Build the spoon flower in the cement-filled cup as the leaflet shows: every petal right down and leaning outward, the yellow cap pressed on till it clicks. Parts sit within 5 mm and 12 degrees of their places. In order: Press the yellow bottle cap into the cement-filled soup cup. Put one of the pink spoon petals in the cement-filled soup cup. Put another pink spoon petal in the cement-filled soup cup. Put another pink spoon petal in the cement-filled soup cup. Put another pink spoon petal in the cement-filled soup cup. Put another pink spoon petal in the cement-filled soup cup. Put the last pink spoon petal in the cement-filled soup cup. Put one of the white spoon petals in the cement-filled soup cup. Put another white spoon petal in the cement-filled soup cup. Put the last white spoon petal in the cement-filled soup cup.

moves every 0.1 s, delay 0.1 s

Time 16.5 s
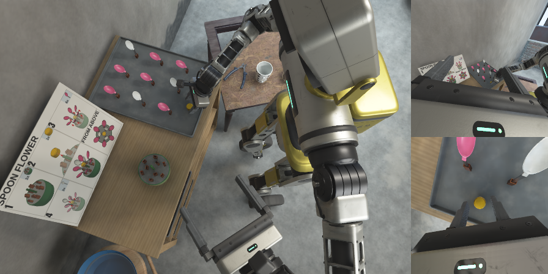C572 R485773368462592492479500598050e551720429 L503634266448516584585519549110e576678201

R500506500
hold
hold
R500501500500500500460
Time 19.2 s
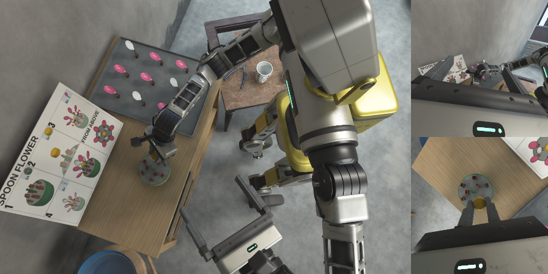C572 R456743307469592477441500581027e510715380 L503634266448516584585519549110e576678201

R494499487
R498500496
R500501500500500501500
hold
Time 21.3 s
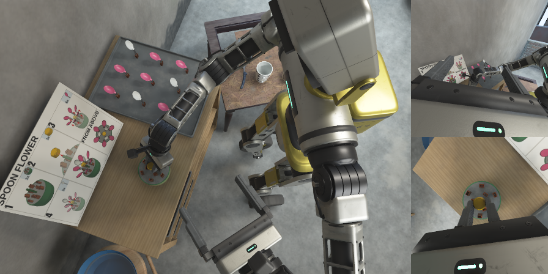C572 R454748301468592476440500580027e510713374 L502634266448516584585519549110e576678201

hold
R501499500500500499519
hold
hold
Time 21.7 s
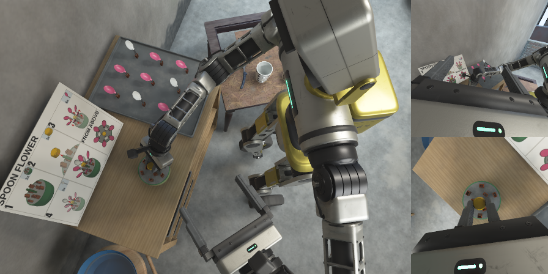C572 R454748301468592476440500580041e510713373 L502634266448516584585519549110e576678201

hold
R499499500
R499494500
R500488500
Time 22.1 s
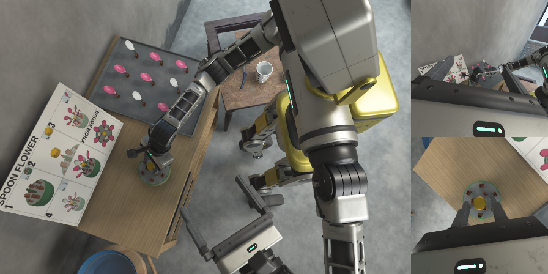C572 R454747301469592476440500580046e510713373 L503634266448516584585519549110e576678201

R500481500
R500478503
R501483514500504500500
R502493529500509500500
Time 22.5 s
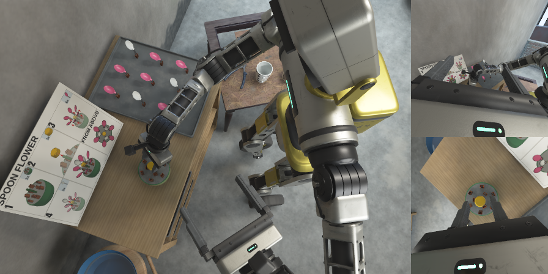C572 R454739302468592476440500580046e508711373 L503634266448516584585519549110e576678201

R503502539500514500500
R503508545500518500500
R503512547500522500500
R504513546501524500500e515512526
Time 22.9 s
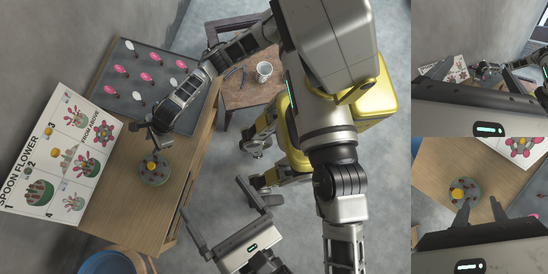C572 R455740320464592484461500592046e511716383 L503634266448516584585519549110e576678201

R504513546501526500500
R504514547500526499500
R504514547500525499500
R504513546500524500500
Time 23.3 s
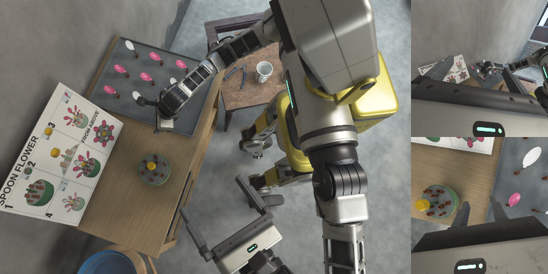C572 R457746341461592499498500600046e519721394 L503634266448516584585519549110e576678201

R504513544501521500500
R503514542501518500500
R502514533500513500500
R502513522500507500500
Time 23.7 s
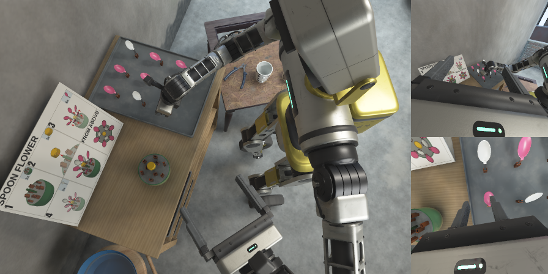C572 R459752360462592511529500596046e527724402 L503634266448516584585519549110e576678201

R501508511500503500500
hold
R500501500
hold
R500502500
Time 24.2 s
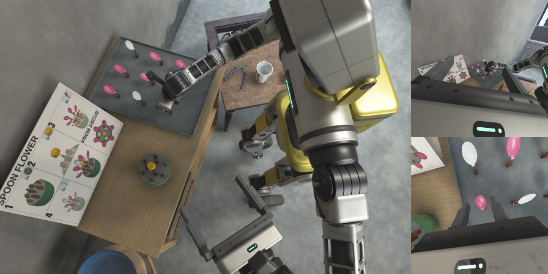C572 R459755364463592512533500595046e530725405 L503634266448516584585519549110e576678201

R500511500
R501520499
R501521499e504502501
R500517500e502501502
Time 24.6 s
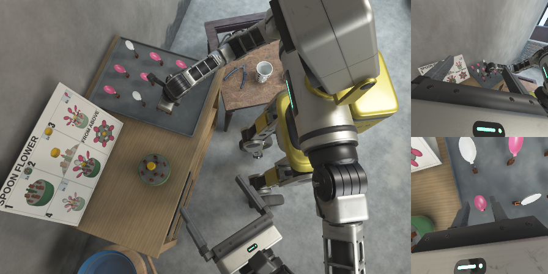C572 R460760364463592513533500595046e531726405 L503634266448516584585519549110e576678201

R500512500
R500508500
R500503500500500500500
hold
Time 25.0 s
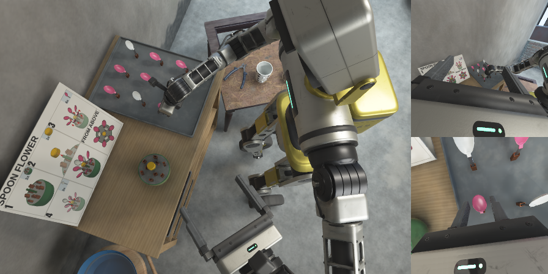C572 R460765364463592512533500595046e532726405 L503634266448516584585519549110e576678201

R500500499500500500460
R500500499500500500460
R500500500500500500471
hold
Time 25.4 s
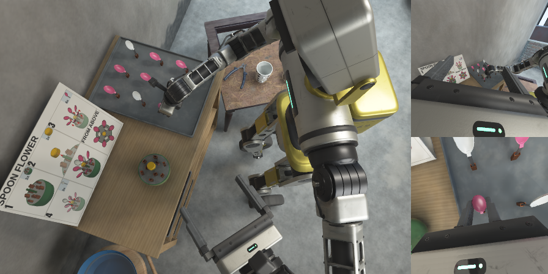C572 R460766364463592513533500595028e532726405 L503634266448516584585519549110e576678201

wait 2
R500495500
R500489500
R500482500
R500478498500499500500
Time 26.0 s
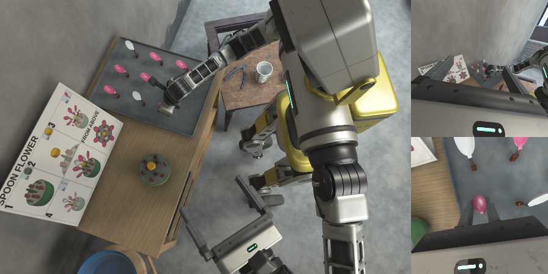C572 R460763364463592513533500595027e532726405 L503634266448516584585519549110e576678201

R501476489500492500500
R502477478500483500500
R503482467500472500500
R503487460500463500500
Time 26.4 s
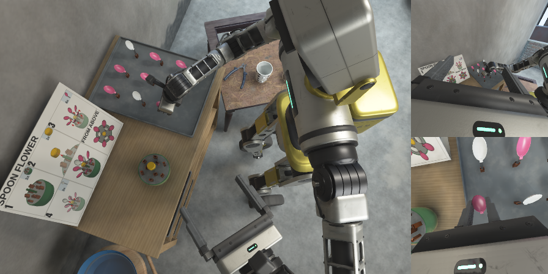C572 R460753359461592508520500598027e529724405 L503634266448516584585519549110e576678201

R504491460500459501500
R504493463500458501500
R504493466499458500500
R504494468499458500500
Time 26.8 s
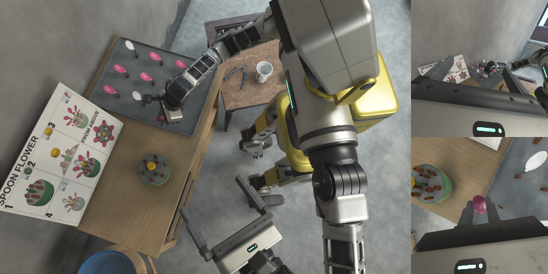C572 R462749342463592485461499592027e523721405 L503634266448516584585519549110e576678201

R504494469499458500500
R504494470499458500500
R504494470499458500500
R504494469499458501500
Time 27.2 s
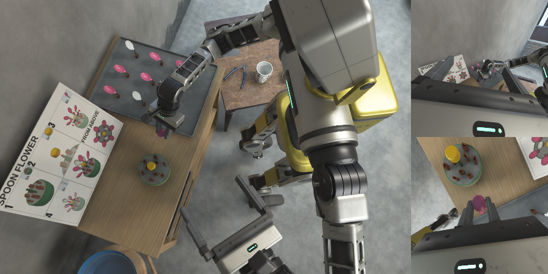C572 R463746328480591465414500551027e515715404 L503634266448516584585519549110e576678201

R504493469499458501500
R505494469499458500500
R505494468500458500500
R504493466500458500500
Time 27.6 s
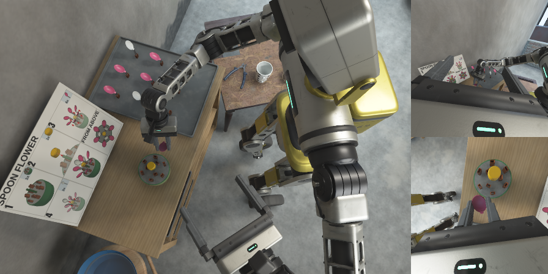C572 R465744314505591458401500489027e505708393 L503634266448516584585519549110e576678201

R505493462499459500500
R505494461499461500500
R504498467499470501500
R502502475500482501500
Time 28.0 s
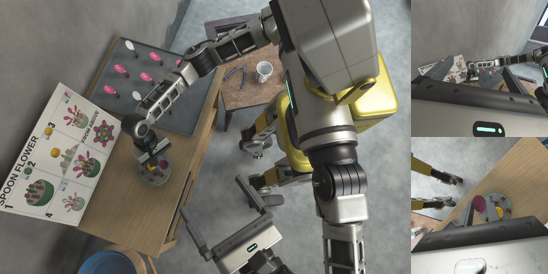C572 R467741298529590469426501433027e498696370 L502634266448516584585519549110e576678201

R501504487500492501500
hold
hold
R499500501500500500500
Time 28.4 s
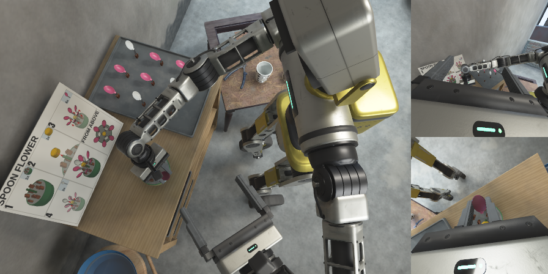C572 R468741291533591474438500421027e498690358 L503634266448516584585519549110e576678201

hold
hold
R500504500
R499509500500501499500
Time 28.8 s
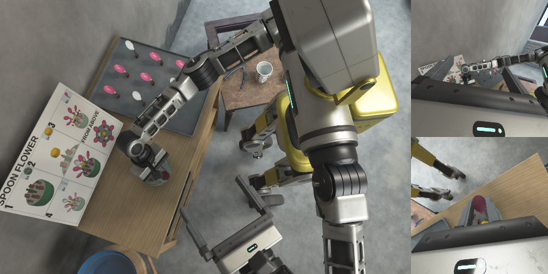C572 R468741291533591474438500421027e498690358 L503634266448516584585519549110e576678201

R499511500
R500510500
R500512500
R500513500
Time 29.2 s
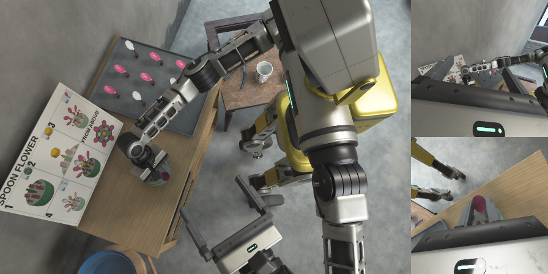C572 R467745291534590474438501422027e499691357 L503634266448516584585519549110e576678201

R500511500
R500508500
hold
hold
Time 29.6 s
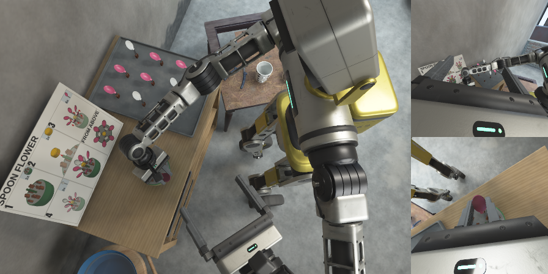C572 R467750291534590474438501422027e500691355 L503634266448516584585519549110e576678201

hold
R500501500500500500519
hold
hold
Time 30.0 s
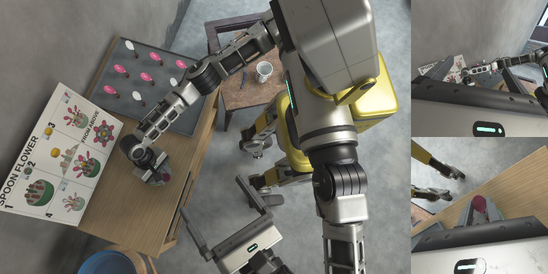C572 R467750291534590474438500422044e500691355 L503634266448516584585519549110e576678201

hold
R500496500
R500491500
R499484500
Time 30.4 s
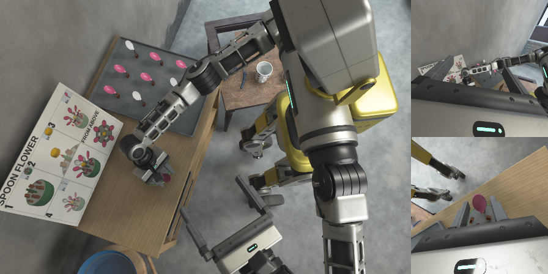C572 R467749291534590474438501422046e500691355 L503634266448516584585519549110e576678201

R500479500
R501479508500503500500
R501485522500509500500
R502492536501515500500
